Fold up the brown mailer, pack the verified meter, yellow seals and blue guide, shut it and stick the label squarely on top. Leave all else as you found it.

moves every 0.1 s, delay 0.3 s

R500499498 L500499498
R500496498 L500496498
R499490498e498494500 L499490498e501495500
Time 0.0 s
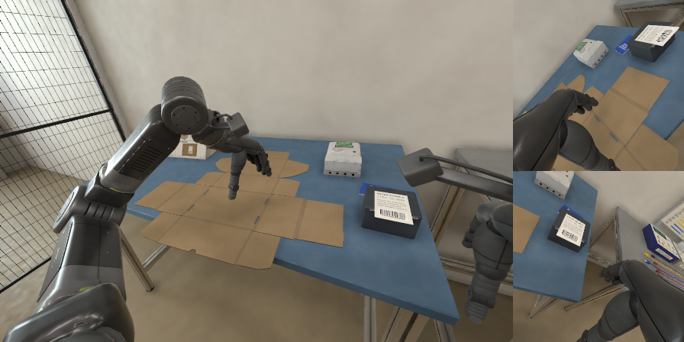C528 R561568295500600500568500573096t515488623i521606624m504606625r487607622l472604602e602529223 L488563353500600500432500427096t515512623i521394624m504394625r487393622l472396602e407560333 E543522

R499481498501500500500e497487498 L499481497501500499500e502489499
R499474497e495480496 L499474497e501481498
R499470497501500499500e494477496 L499469497e506480501
R500472498e494478497 L500470498e508481502
R501473500e494477497 L501473499e506480501
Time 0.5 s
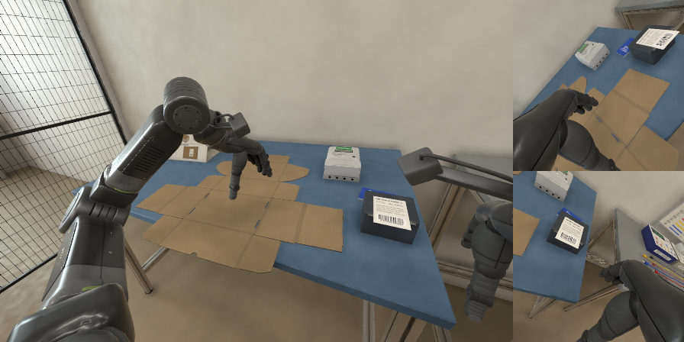C527 R563568296500600500568500573096t515488623i521606624m504606625r487607622l472604602e603531224 L489563355501600500432501427096t515512623i521394624m504394625r487393622l472396602e410562335 E543522

R501478500e496480496 L501479500e502481498
R500478499e496479497 L501478499e502480498
R500478498e496478496 L500477499e501479498
R501479498e496479497 L500478499e501480498
R501480498e497480497 L501479499e502481498
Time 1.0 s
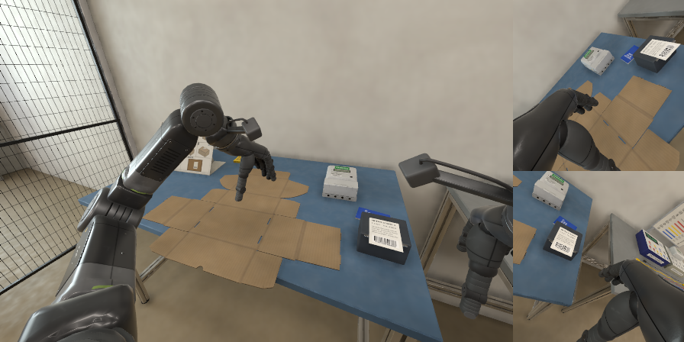C525 R568568301501600501568499573096t515488623i521606624m504606625r487607622l472604602e606533227 L495563360501600500432501427096t515512623i521394624m504394625r487393622l472396602e418565341 E543522

R501477499500500501500e496478498 L501477499e503480499
R501477500e496478498 L501476499500500501500e503480499
R501479500e497480499 L501479499e502481499
R501485499500500500500e498483500 L501484499e499483497
R501492499 Le500491498
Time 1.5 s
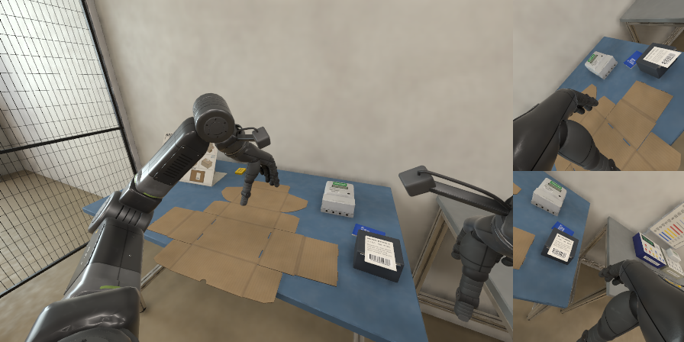C523 R572570305500600500569500573096t515488623i521606624m504606625r487607622l472604602e608535229 L499564365501600500431501427096t515512623i521394624m504394625r487393622l472396602e423568345 E543522

hold
hold
R500497499500500500500
hold
hold
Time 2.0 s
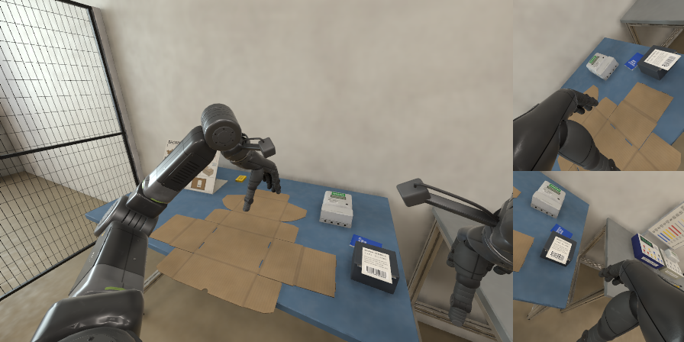C522 R574573307500600500569500573096t515488623i521606624m504606625r487607622l472604602e609537230 L501568367500600500431500427096t515512623i521394624m504394625r487393622l472396602e425570346 E543522

hold
B501505502
B503511504
R499499500 B505519506
B506526508
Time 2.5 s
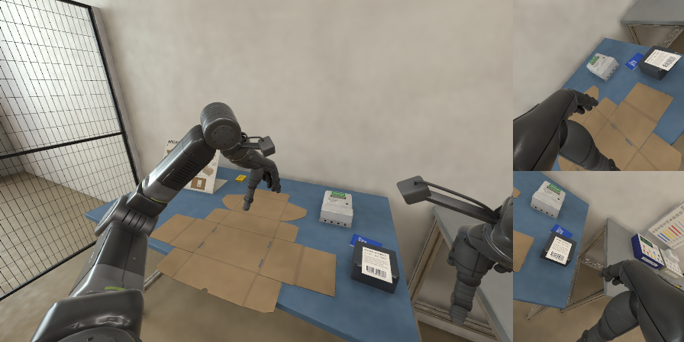C522 R574573307500600500569500573096t515488623i521606624m504606625r487607622l472604602e609536230 L501567367500600500431500427096t515512623i521394624m504394625r487393622l472396602e425570346 E543522

B508533511
B510538513
B511544515
B511549517
B512554518
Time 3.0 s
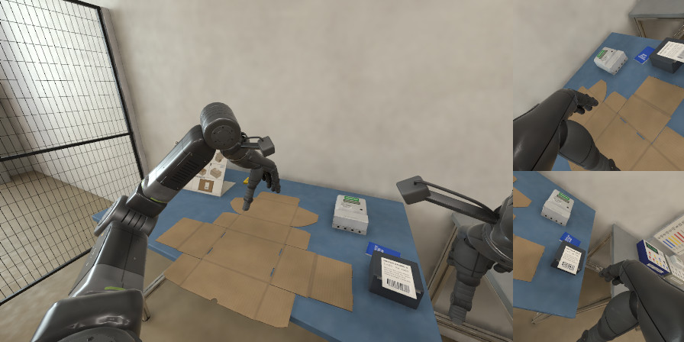C522 R574573307500600500569500573096t515488623i521606624m504606625r487607622l472604602e610536228 L501567367500600500431500427096t515512623i521394624m504394625r487393622l472396602e427570345 E543522

B514557519
B515560520
B515563521
B515564521
B515564522
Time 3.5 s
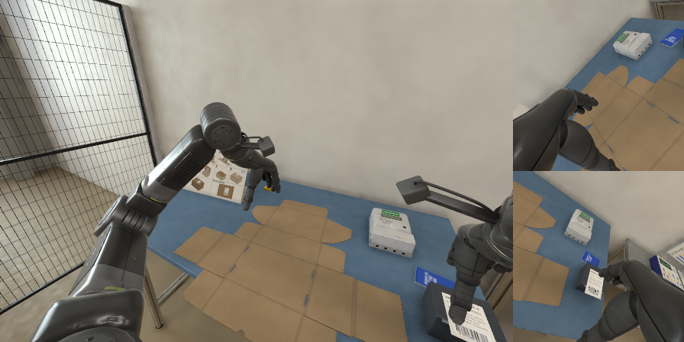C522 R574573307500600500569500573096t515488623i521606624m504606625r487607622l472604602e611536227 L501567367500600500431500427096t515512623i521394624m504394625r487393622l472396602e428570344 E543522

B515564522
B514562521
L501498498500500500500 B514560520
B513557519
B513554518
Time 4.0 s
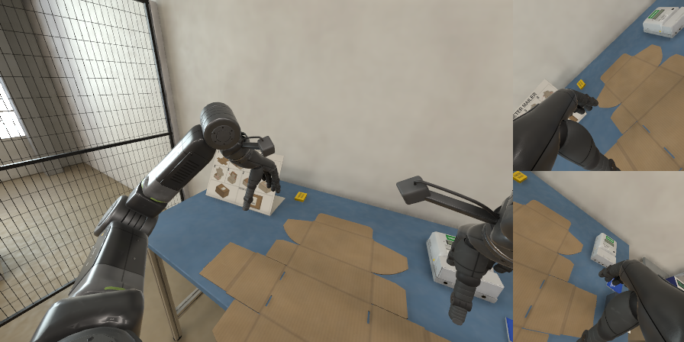C522 R574573307500600500569500573096t515488623i521606624m504606625r487607622l472604602e611536226 L501567367500600500431500427096t515512623i521394624m504394625r487393622l472396602e428570343 E543522

B512550517
B511544515
L501498497 B509539513
B508531511
B506525509
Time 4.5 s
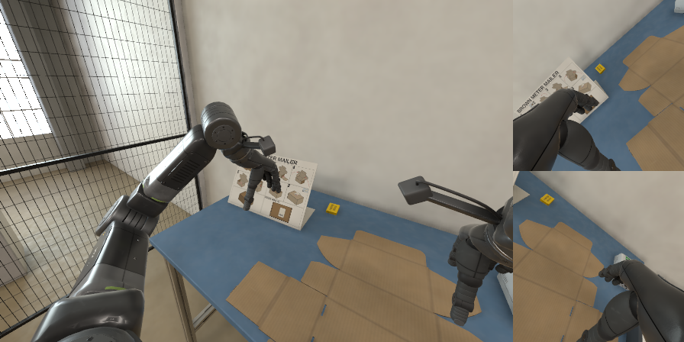C522 R574573307500600500569500573096t515488623i521606624m504606625r487607622l472604602e611536226 L501567367500600500431500427096t515512623i521394624m504394625r487393622l472396602e428570344 E543522

B505518506
B503512503
hold
hold
hold
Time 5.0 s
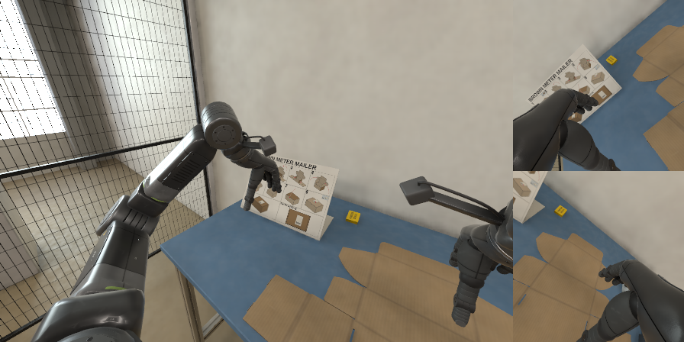C522 R574573307500600500569500573096t515488623i521606624m504606625r487607622l472604602e610537228 L502567366500600500431500427096t515512623i521394624m504394625r487393622l472396602e427570345 E543522

hold
hold
hold
E490506
E466523
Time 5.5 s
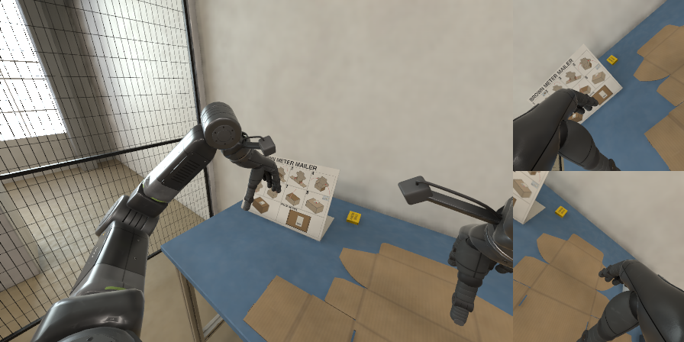C522 R574573307500600500569500573096t515488623i521606624m504606625r487607622l472604602e609537230 L501567367500600500431500427096t515512623i521394624m504394625r487393622l472396602e426570347 E543522

E432545
E400566
E380579
E377580
E394569
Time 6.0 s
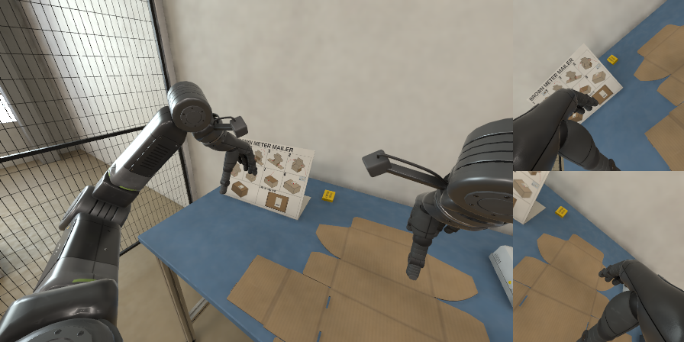C529 R561571319500600500556500583096t515488623i521606624m504606625r487607622l472604602e608534249 L479565366500600500444500417096t515512623i521394624m504394625r487393622l472396602e408568333 E534528

E426548
hold
hold
hold
hold
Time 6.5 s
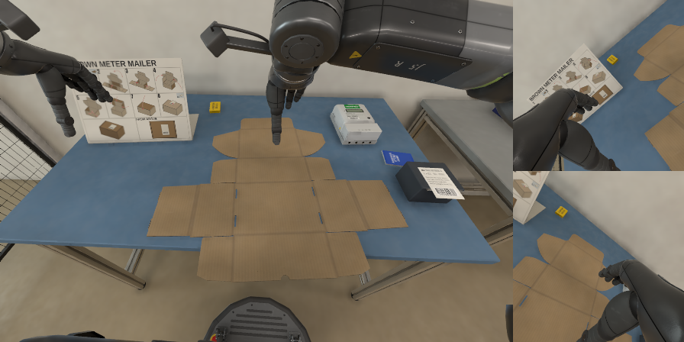C549 R504564342500600500503500600096t515488623i521606624m504606625r487607622l472604602e582528307 L410559338500600500497500400096t515512623i521394624m504394625r487393622l472396602e368562273 E502549

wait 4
R500501497499500501500
R498504495497500503500
R495507492494500505500e501501500
R492509490491500507500e501501500
R489511487489500509500e501504501
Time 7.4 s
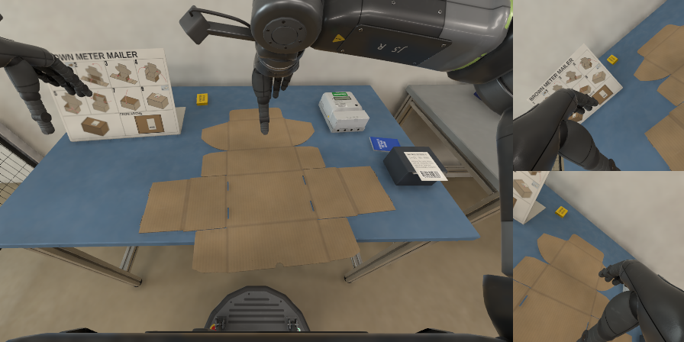C551 R501564342500600500500500600096t515488623i521606624m504606625r487607622l472604602e580528311 L407559335500600500501500400096t515512623i521394624m504394625r487393622l472396602e366561268 E500550

R486514483486500511500e502508502
R483515479483501514500e504507501
R481514475480502516500e504508501
R479511472478504517500e504508501
R477508470475506519500e504512502
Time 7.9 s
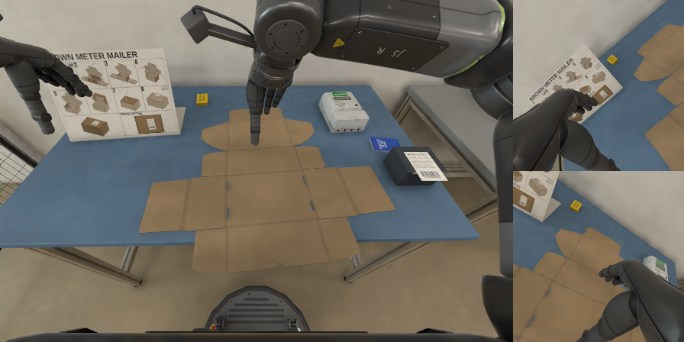C551 R495569336487598484498516599096t515488623i521606624m504606625r487607622l472604602e580530311 L407559335500600500501500400096t515512623i521394624m504394625r487393622l472396602e366561268 E500550

R475504469471508521500e504513502
R474498469468510522500e505511501
R473492471465513522500e504511501
R473485475463516522500e505514501
R473479481460518523500e506517501
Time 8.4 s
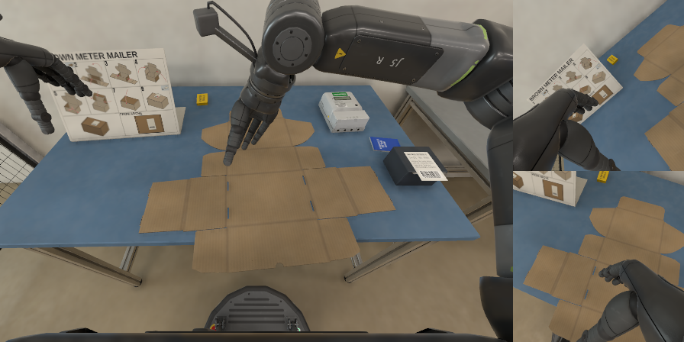C551 R483574322458577451495552585096t515488623i521606624m504606625r487607622l472604602e582535312 L407559335500600500500500400096t515512623i521394624m504394625r487393622l472396602e366561268 E500550

R475472489457521523500e507516500
R478466500456523522500e507514500 L502498499e499499498
R481462510454524522500e507515499 Le500500500
R485462522453525522500e505517500
R490460533453526521500e506514499
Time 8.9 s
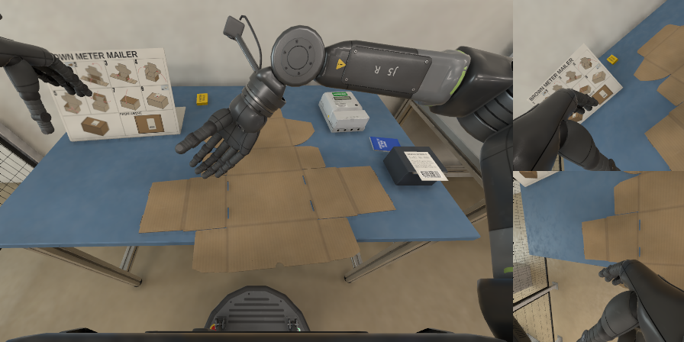C551 R468565310424516437486590541096t515488623i521606624m504606625r487607622l472604602e585541312 L407559335500600500500500400096t515512623i521394624m504394625r487393622l472396602e366561268 E500550

R496464544453527520500e505513499
R503468551454528519500e504513499
R509475557455528518500e504513499
R516482559456528517500e506513498
R521492560457527514500
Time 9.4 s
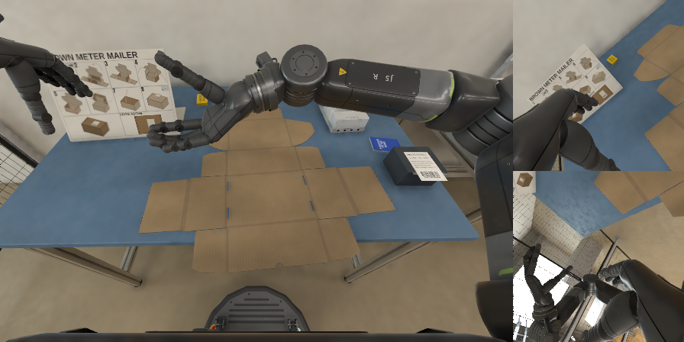C551 R460544324412454487457588479096t515488623i521606624m504606625r487607622l472604602e588548312 L407559335500600500501500400096t515512623i521394624m504394625r487393622l472396602e366561268 E500550

R526502559457526512500
R530511554457525510500e504513498
R533520547457524508500
R534529538457522506500e506513497
R534535529458520504500e505513497
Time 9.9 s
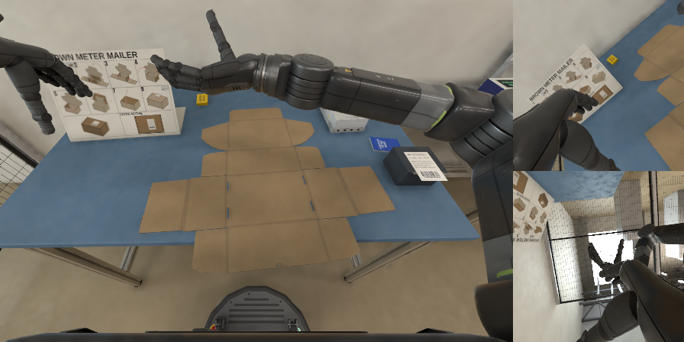C551 R468538356437453562423546456096t515488623i521606624m504606625r487607622l472604602e590553311 L407559335500600500501500400096t515512623i521394624m504394625r487393622l472396602e366561268 E500550

R533540519459517502500e505514497
R532541509459515501500e506512496
R531545500459513500500e506512496
R530543491460510499500e507511495
R530542482461508498500e510510493
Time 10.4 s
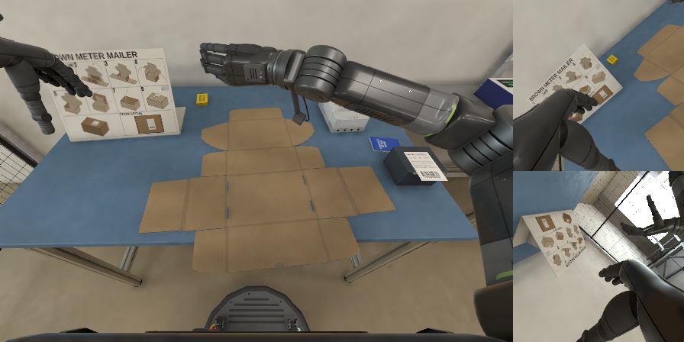C551 R485554375468508595406510468096t515488623i521606624m504606625r487607622l472604602e593558309 L407559335500600500501500400096t515512623i521394624m504394625r487393622l472396602e366561268 E500550

R530539475462506498500e510510492
R532537469463505497500e511510491
R532534465464504496500e511510491
R532529464467503495500e511509491
R531523464470502494500e511506491
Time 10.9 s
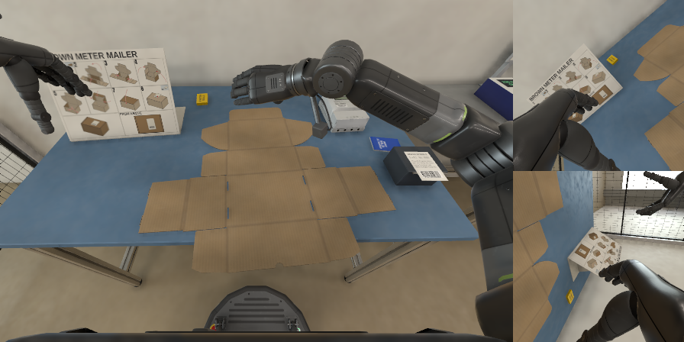C551 R500578370484567573402495483096t515488623i521606624m504606625r487607622l472604602e597564306 L407559335500600500500500400096t515512623i521394624m504394625r487393622l472396602e366561268 E500550

R529518465474501494500e510506491
R526513468477501495500e508507492
R523510471480500496500
R520507476484500496500
R517505480487500497500
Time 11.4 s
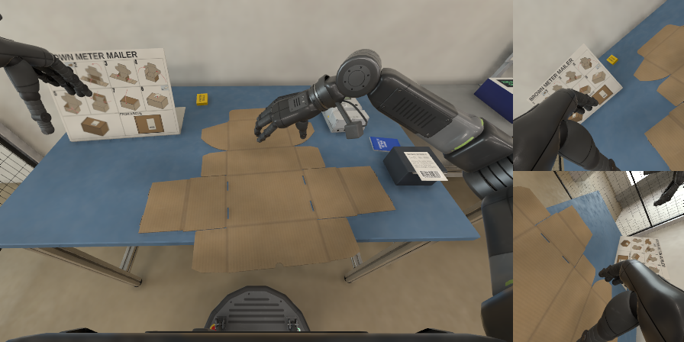C551 R515593351493595529401496490096t515488623i521606624m504606625r487607622l472604602e603568302 L407559335500600500501500400096t515512623i521394624m504394625r487393622l472396602e366561268 E500550

R513503484490500498500
R508502489493499499500
R505500494496499499500
hold
R501499499
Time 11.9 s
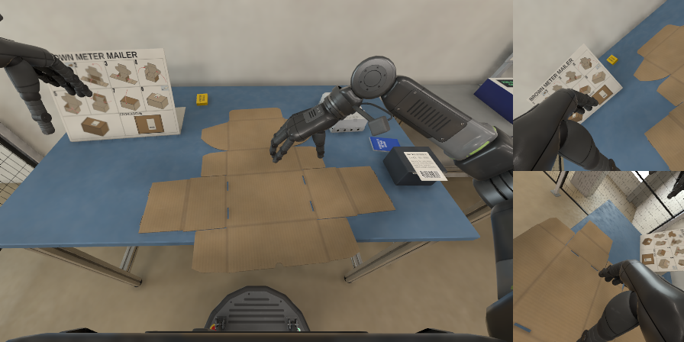C551 R524597339499600504400499491096t515488623i521606624m504606625r487607622l472604602e607570298 L407559335500600500501500400096t515512623i521394624m504394625r487393622l472396602e366561268 E500550

hold
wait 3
R502499499
R502498498
hold
hold
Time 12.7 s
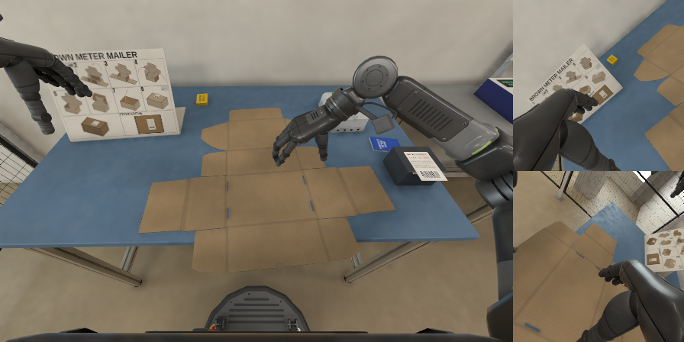C551 R525597338500600500401500490096t515488623i521606624m504606625r487607622l472604602e607570298 L407559335500600500501500400096t515512623i521394624m504394625r487393622l472396602e366561268 E500550

hold
R497508499t500504501i500496501m500496500r500496500l500497502 L510511498500508500500t500496501i500504501m500504500r500505500l500503502
R494517499t500510501i500490501m500490500r500490500l500493504 L519523497500516500500t500490501i500510501m500510500r500510500l500507504
R492523498t500511501i500488501m500488500r500488500l500491505 L525531497500521500500t500489501i500512501m500512500r500512500l500509505
R492522499t500512500i500488500m500488500r500488500l501491504 L524531497500521500500t500487500i500512500m500512500r500512500l501509504
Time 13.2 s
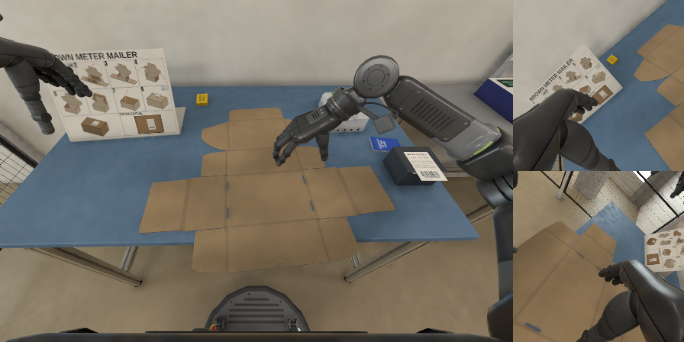C551 R525597338500600500401500490096t515488623i521606624m504606625r487607622l472604602e607570298 L407559335500600500500500400096t515512623i521394624m504394625r487393622l472396602e366561268 E500550

R492521499t500512500i500489500m500488500r500488500l501490504 L525531497500521500500t500488500i500511500m500512500r500512500l501510504
R492522499t500512500i500489500m500488500r500488500l501491502 L525531496500521500500t500488500i500511500m500512500r500512500l500509502
R492522498t500513500i500488500m500488500r500488500l500489501 L525530497500521500500t500486500i500512500m500512500r500512500l500511501
R493522498t500512500i500488500m500488500r500488500l500488500 L525530497500521499500t500488500i500512500m500512500r500512500l500512500
R493521499t500511500i500488500m500488500r500488500l499489500 L525531497500521499500t500490500i500512500m500512500r500512500l500511500
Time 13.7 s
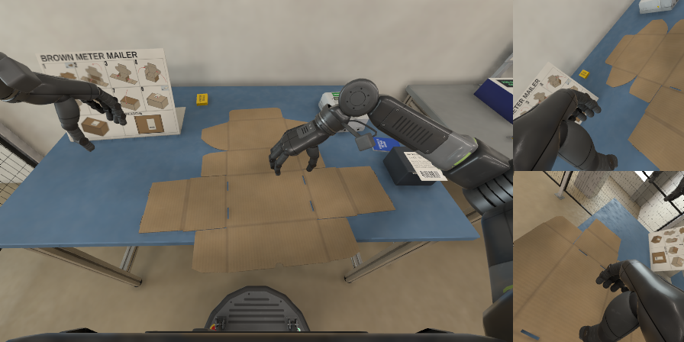C551 R521608337500600500401500490068t515505624i521587626m504589625r488589622l473591609e605574298 L418574334499600500466500406067t515494624i521413626m504411625r488412622l473409609e365566263 E500550

R493521499t500509500i500495500m500493500r500495500l500494500 L525531496500520499500t500491500i500505500m500507500r500505500l500506500
R493520498t500502500i500495500m500495500r500495500l500495500 L525531497501521500500t500498500i500505500m500505500r500505500l500505500
R495519498500501500500t500502500m500497500r500497500l500496500 L525531497501521500500t500497500m500503500r500503500l500504500
R496517499m500499500 L525531497500521500500m500501500
R498515499t501512497i500493498m500497499 L525531497500521500500t501488498i500507499m500503499
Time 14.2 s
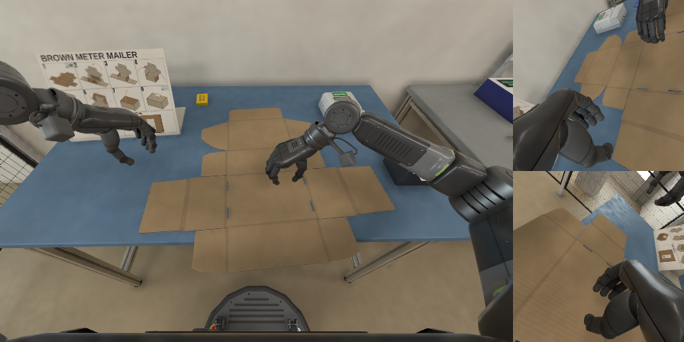C551 R517619337500600500401500490036t515522624i521572626m504572625r488573622l472575609e603580298 L430589333500600500436500423035t515478624i521428626m504428625r488427622l473425609e366572263 E500550

R499514499t500501500i500499500m500499500 L525531497500521500500t500499500i500501500m500501500
R500513499t500508498i500496499m500497499 L525531497500520500500
R500512499t499496501i500503501m500500501 L525531496500520500500t499504501
R500511499 L525530496500521500500
R501509499 L524531497500521500500i500499500
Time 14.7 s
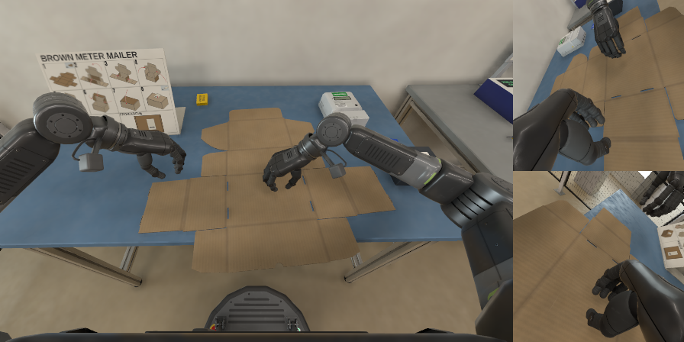C551 R516627337500600500400500491026t516527623i521567625m504569625r488570622l472572609e602584297 L442605332500600500413500451025t516472624i521433625m504431625r488430622l472428609e370581268 E500550

R501507500 L523532497500520500500
R501505499 L519534497500516500500
R500504499 L513533498500511500500
R500504499 L507529498
R500504499 L502523498501502500500
